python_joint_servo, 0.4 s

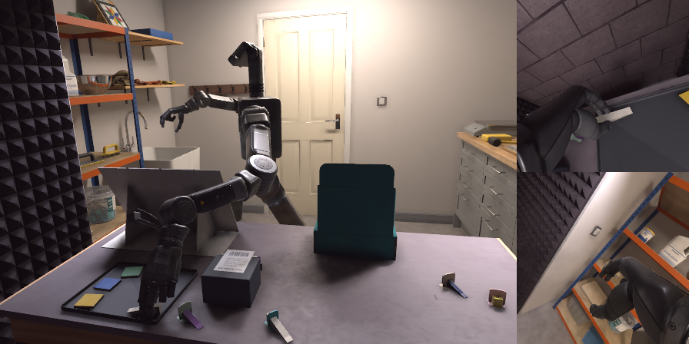R joints 70 90 -55 132 65 -48 39, 425 -298 1204, 41 11 -91, 87 24 42, 57, tips 15 10 124, 24 83 126, 7 83 125, -10 40 67, -21 39 59. L joints -4 66 20 53 40 -54 53, 295 838 927, 19 -2 -98, -10 -99 0, 11, tips 15 -34 124, 24 -59 126, 6 -61 125, -10 -42 56, -22 -42 51. Torso joints 391. Base. Camera 75 1575 1414, -5 -97 -24, -100 6 -4
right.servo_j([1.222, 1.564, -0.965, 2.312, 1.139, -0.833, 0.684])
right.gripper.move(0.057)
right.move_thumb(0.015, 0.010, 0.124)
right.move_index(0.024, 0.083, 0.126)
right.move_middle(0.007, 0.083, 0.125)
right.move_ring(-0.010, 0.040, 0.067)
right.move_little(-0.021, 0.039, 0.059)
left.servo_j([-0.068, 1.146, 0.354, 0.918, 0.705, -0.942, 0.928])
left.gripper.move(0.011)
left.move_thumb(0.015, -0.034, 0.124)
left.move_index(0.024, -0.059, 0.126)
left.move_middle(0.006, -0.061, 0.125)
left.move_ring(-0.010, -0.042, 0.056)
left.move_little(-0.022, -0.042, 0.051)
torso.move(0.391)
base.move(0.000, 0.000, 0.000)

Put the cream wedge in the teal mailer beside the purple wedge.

right.gripper.move(0.058)
left.servo_j([-0.083, 1.154, 0.370, 0.932, 0.709, -0.955, 0.930])
left.gripper.move(0.000)
left.move_thumb(0.016, -0.045, 0.121)
left.move_index(0.023, -0.054, 0.124)
left.move_middle(0.006, -0.056, 0.123)
left.move_little(-0.022, -0.042, 0.050)
